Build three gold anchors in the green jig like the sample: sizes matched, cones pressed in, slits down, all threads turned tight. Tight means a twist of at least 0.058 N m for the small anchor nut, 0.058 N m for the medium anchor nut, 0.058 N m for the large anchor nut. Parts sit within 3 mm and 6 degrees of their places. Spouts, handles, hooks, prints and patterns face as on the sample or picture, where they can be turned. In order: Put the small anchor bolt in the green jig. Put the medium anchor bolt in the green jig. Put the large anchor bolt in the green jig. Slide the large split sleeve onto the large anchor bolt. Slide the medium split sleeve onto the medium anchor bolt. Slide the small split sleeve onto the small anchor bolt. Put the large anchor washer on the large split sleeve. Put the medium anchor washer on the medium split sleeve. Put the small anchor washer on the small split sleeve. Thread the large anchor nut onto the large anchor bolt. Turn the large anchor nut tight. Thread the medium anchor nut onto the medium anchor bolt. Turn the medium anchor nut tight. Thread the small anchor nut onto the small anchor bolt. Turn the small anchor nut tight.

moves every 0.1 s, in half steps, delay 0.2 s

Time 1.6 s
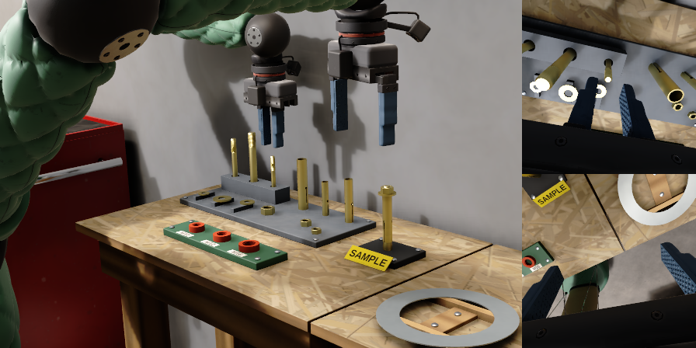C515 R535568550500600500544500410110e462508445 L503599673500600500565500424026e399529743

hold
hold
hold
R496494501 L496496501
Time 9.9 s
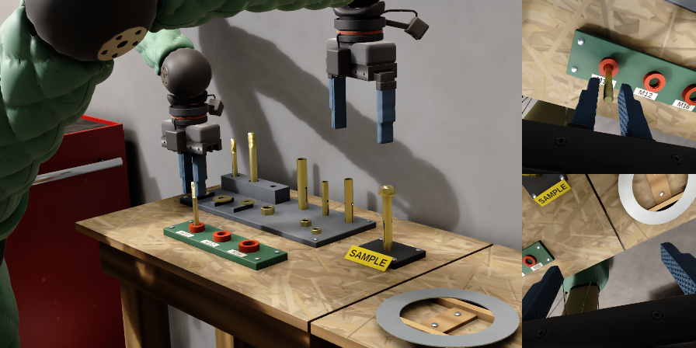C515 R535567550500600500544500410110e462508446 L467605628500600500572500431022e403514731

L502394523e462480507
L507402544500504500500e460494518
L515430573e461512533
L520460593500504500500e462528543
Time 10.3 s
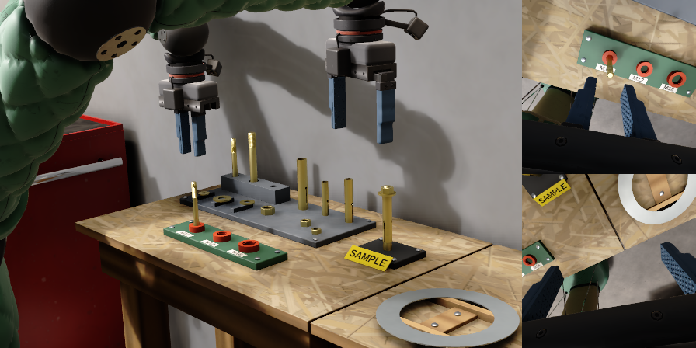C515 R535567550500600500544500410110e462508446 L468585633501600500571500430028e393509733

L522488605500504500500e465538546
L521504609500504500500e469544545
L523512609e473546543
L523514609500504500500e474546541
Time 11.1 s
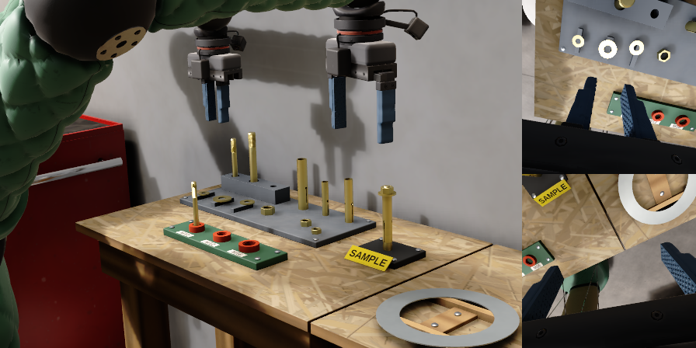C515 R535567550500600500544500410110e462508445 L478584675500600500567500426028e376525751

L519524591e489530518
L514534571500502500500
L508538542500502500500
L502532518
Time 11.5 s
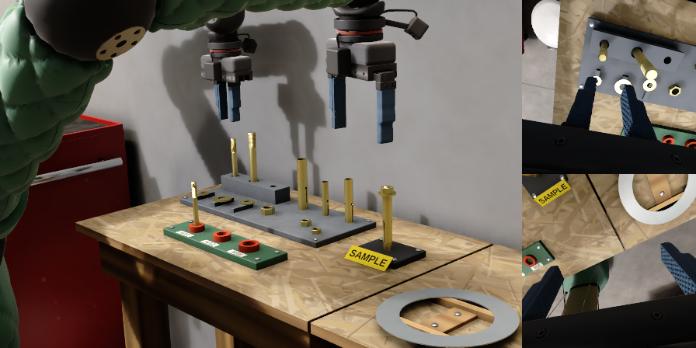C515 R535567550500600500544500410110e462508445 L483590694500600500566500425028e372532756

L497518503
hold
hold
hold
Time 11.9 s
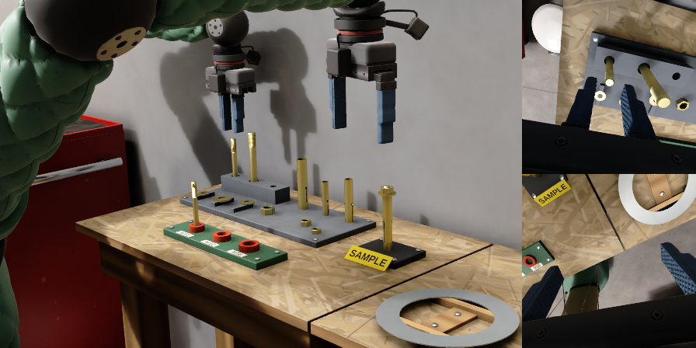C515 R535567550500600500544500410110e462508445 L483595697500600500565500424028e372534757

hold
hold
L498498501
L499498498
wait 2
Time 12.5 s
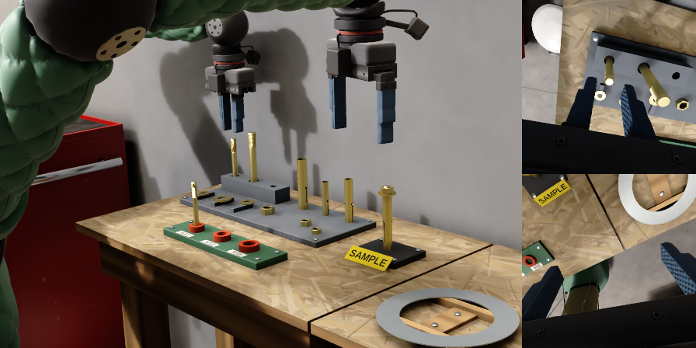C515 R535567550500600500544500410110e462508445 L483594696500600500565500424028e372534757

L496498501
hold
L496508501
L496524501
L496538501e513514502
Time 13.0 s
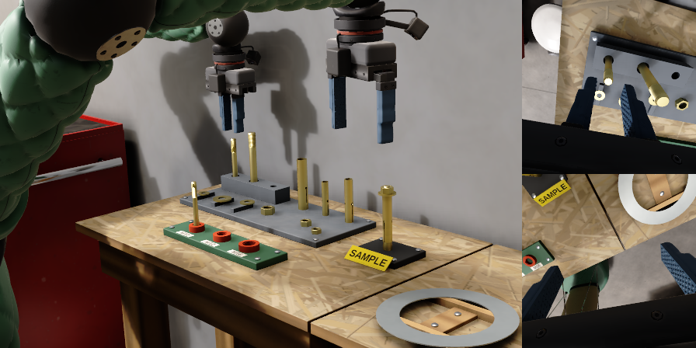C515 R535567550500600500544500410110e462508445 L483595696500600500565500424028e372534757

L496540501
L498534501
L496526501
L496516501
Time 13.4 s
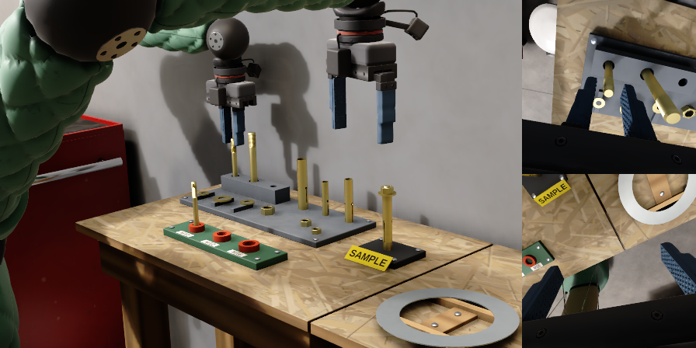C515 R535567550500600500544500410110e462509445 L483603696500600500565500424028e373537758

hold
hold
L498496501500500500472
hold
hold
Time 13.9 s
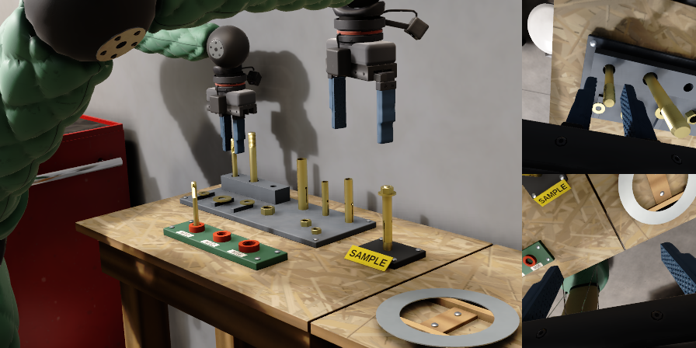C515 R535567550500600500544500410110e462509445 L483605696500600500565500424028e373538758

hold
hold
hold
L496476501
L496450501
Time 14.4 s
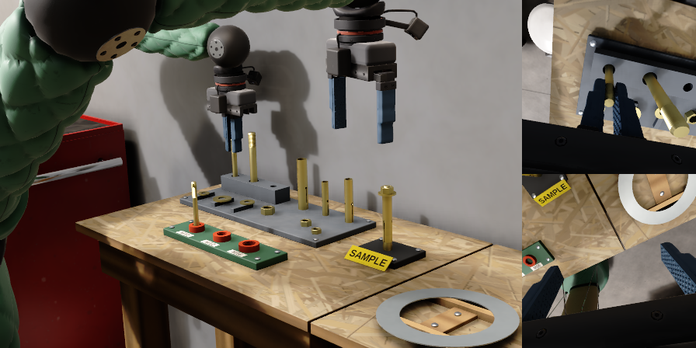C515 R535567550500600500544500410110e462509445 L483605696500600500565500424011e373538758

L497416499e500470487
L498398494e502460482
L497388478e509454476
L496400457e518456473
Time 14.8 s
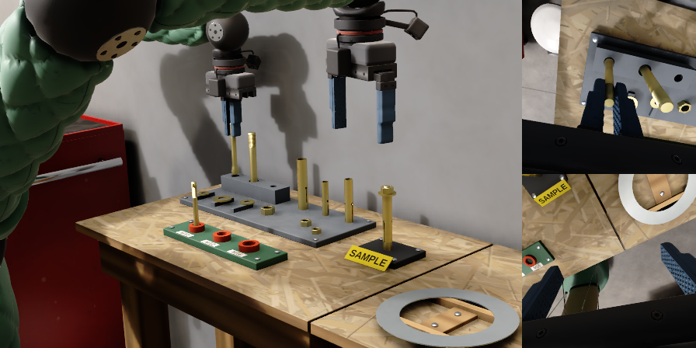C515 R535567550500600500544500410110e462508445 L483591696500600500565500424011e372532756

L493432426e532460470
L494466403e546466467
L494500390e556474466
L493516388e560478464
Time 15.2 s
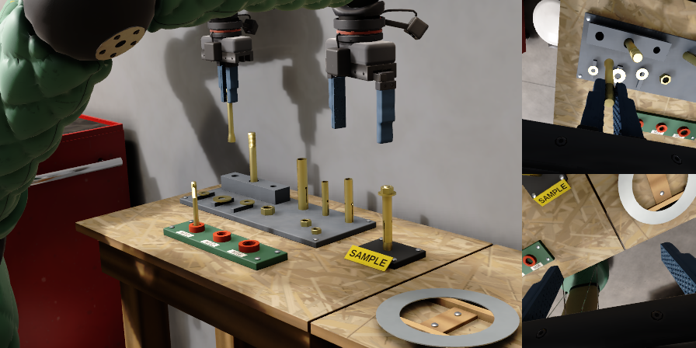C515 R535567550500600500544500410110e462508445 L482577682500600500565500424011e376523750

L493524388e562480464
L491526389e565482461
L492526391e568484457
L492526393e570484452
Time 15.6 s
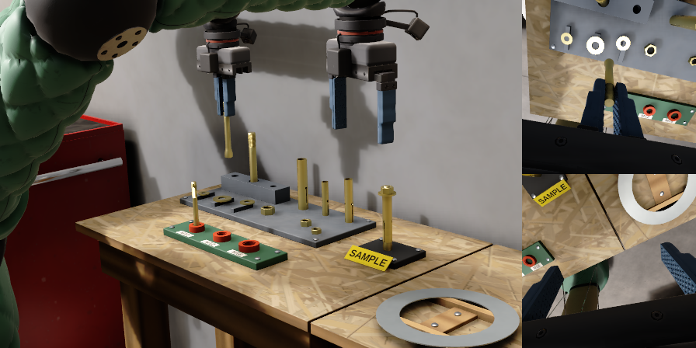C515 R535567550500600500544500410110e462508446 L482581659500600500565501424011e387518742

L491526389e573482447
L492524393e571484443
L493526388e576486438
L493528394e573490436
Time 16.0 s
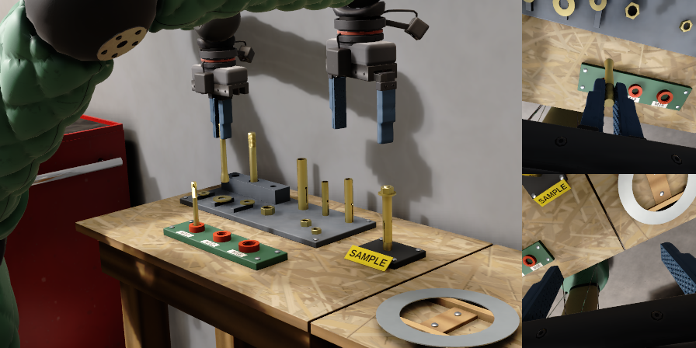C515 R535567550500600500544500410110e462508446 L480587636500600500565500424011e400513731

L493534407
L493542426
L494542460
L495534485
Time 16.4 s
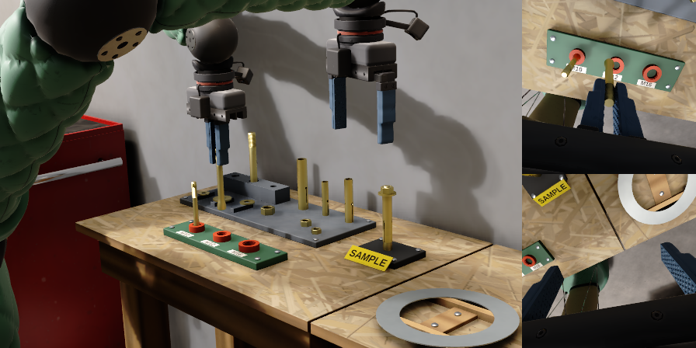C515 R535567550500600500544500410110e462508446 L480595616500600500565500424011e413511720

L497518499
hold
hold
hold
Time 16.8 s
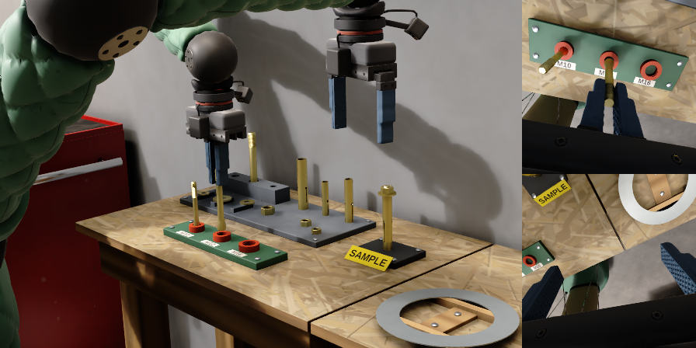C515 R535567550500600500544500410110e462508446 L480600614500600500565500424011e416512718

hold
L497500503
L497502503
L496506501
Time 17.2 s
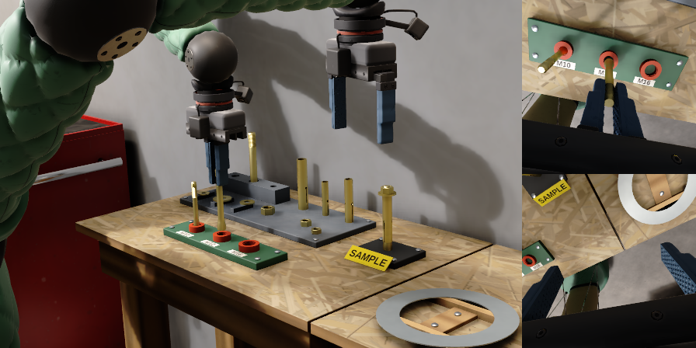C515 R535567550500600500544500410110e462508446 L480600614500600500565500424011e416512718

L498508501
L498510501
L498510501e511504494
L496510501e511504494
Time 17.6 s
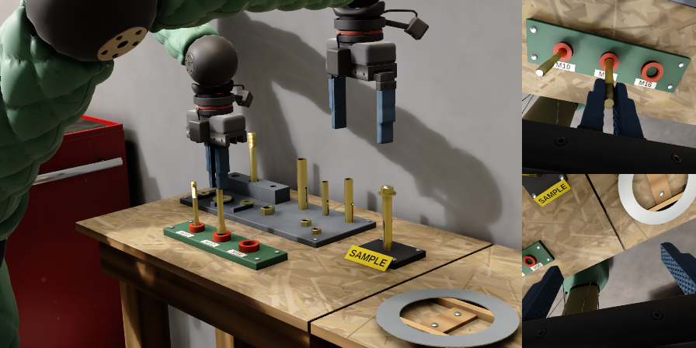C515 R535567550500600500544500410110e462508446 L480602614500600500565500424011e417513718

L496510501
L498510501
L498510501
L498516501
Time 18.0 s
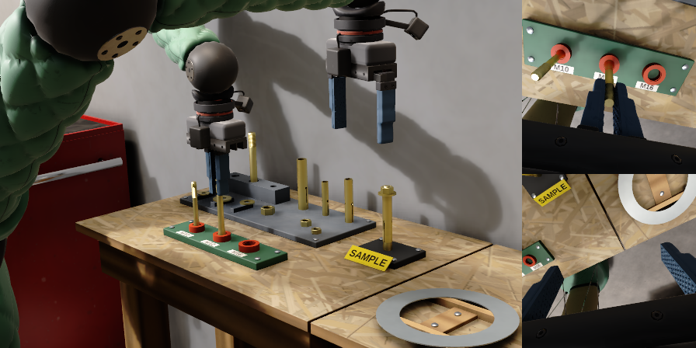C515 R535567550500600500544500410110e462508446 L480605614500600500565500424011e417513718

L498520501
hold
hold
hold
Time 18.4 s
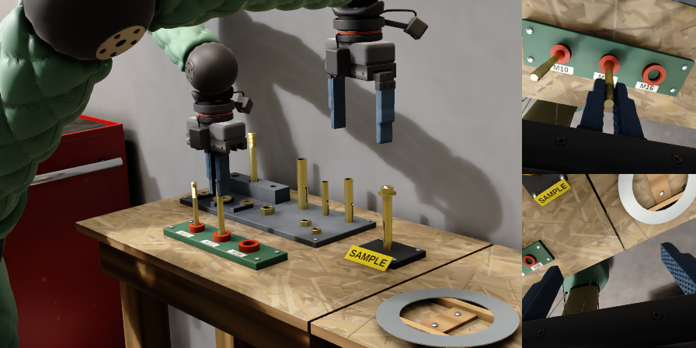C515 R535567550500600500544500410110e462508446 L480605614500600500565500424011e418514718

hold
L496510501
L496506501
L496502499
L496498499499500498511
hold
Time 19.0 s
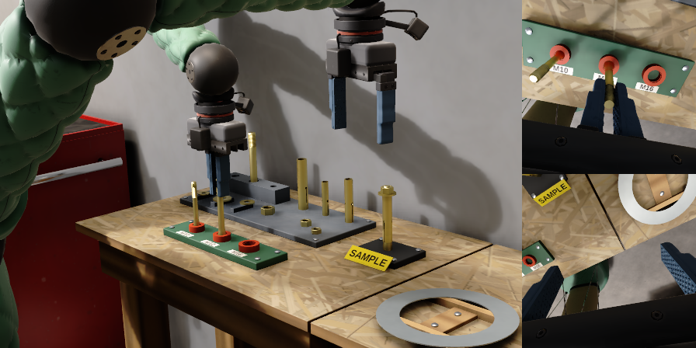C515 R535567550500600500544500410110e462508446 L480605614500600500565500424011e417514718

hold
hold
L496494501
L498480501
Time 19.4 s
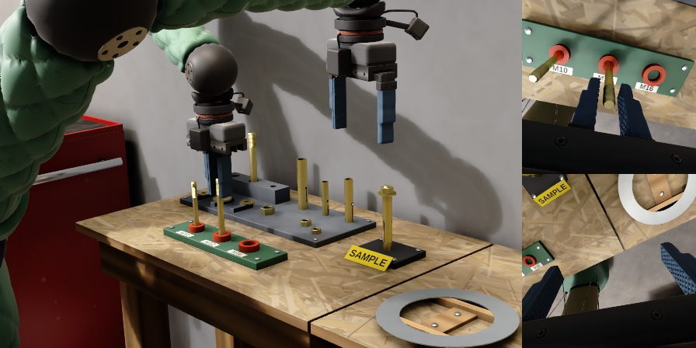C515 R535567550500600500544500410110e462508446 L480605614500600500565500424022e417514718

L498464501
L498454501
L496458501
L496474501e500494494
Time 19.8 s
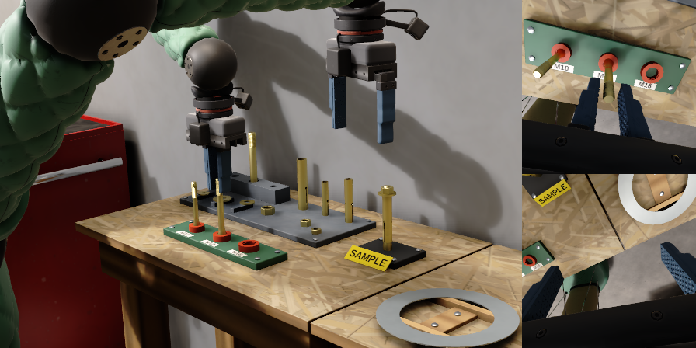C515 R535567550500600500544500410110e462508446 L480601614500600500565500424022e415512719

hold
L498498501
L498498501500500500478
hold
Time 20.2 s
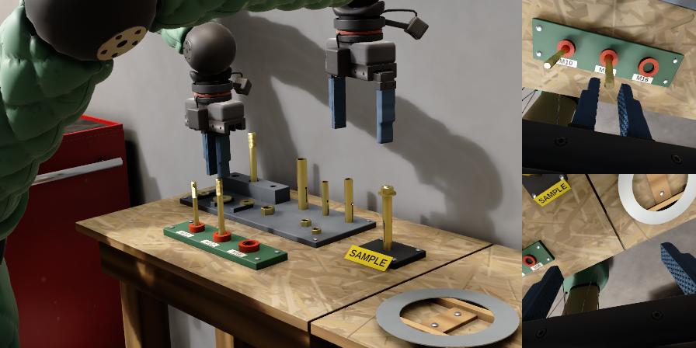C515 R535567550500600500544500410110e462508446 L480597614500600500565500424022e414510718

hold
hold
L496498501
L496502501
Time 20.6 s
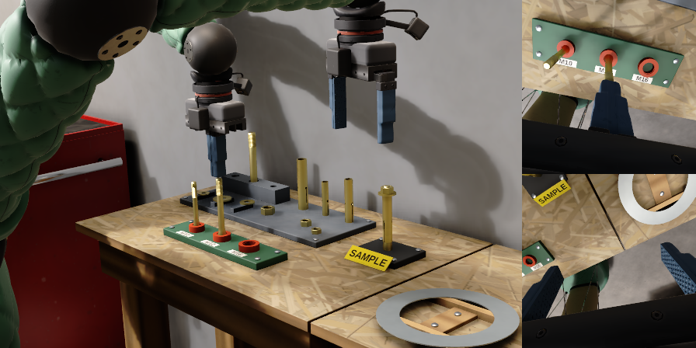C515 R535567550500600500544500410110e462508446 L480597614500600500565500424000e414510718

L496508501
L498512501
L498512501
L496516501
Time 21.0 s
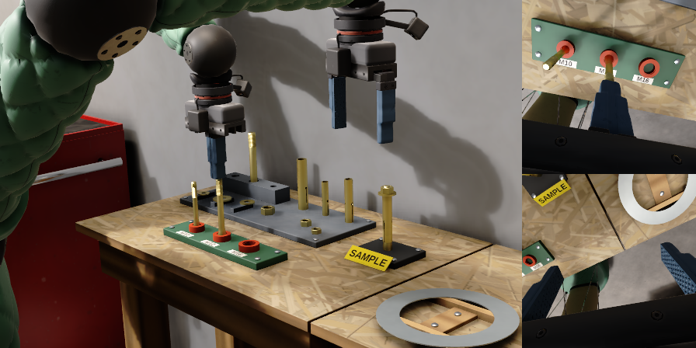C515 R535567550500600500544500410110e462508446 L480598614500600500565500424000e414511718

L496522501
L497526503
L499532503
hold
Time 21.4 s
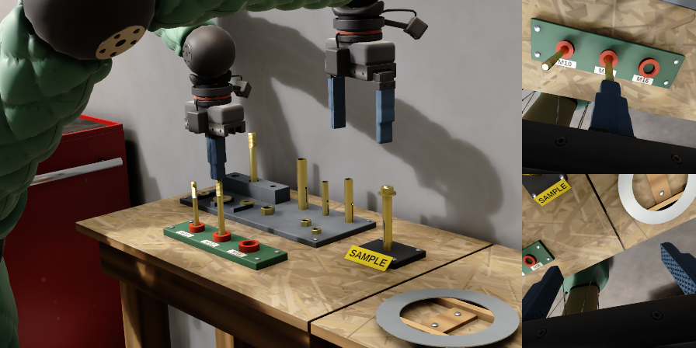C515 R535567550500600500544500410110e462508446 L479598614501600500565499424000e415511718

L498530501
L498520501
L498508501
L498498501
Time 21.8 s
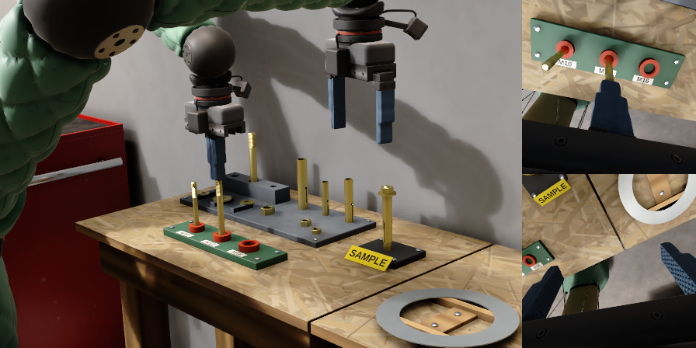C515 R535567550500600500544500410110e463508446 L479598614500600500565500424000e415512718

L498490501
L498488501
hold
hold
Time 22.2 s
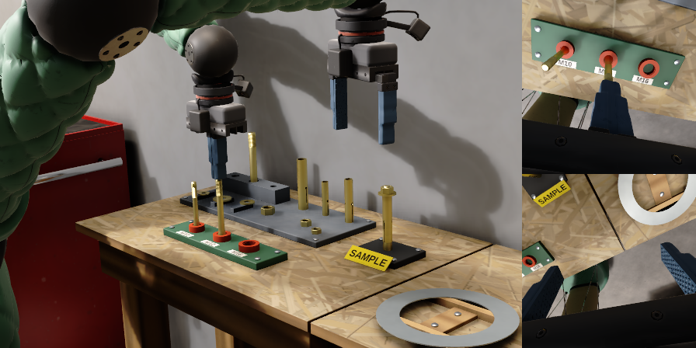C515 R535567550500600500544500410110e462508446 L480597614500600500565500424000e415511718

hold
L498478505e499496496
L500460513500500500532e490492501
L505454539e479500520
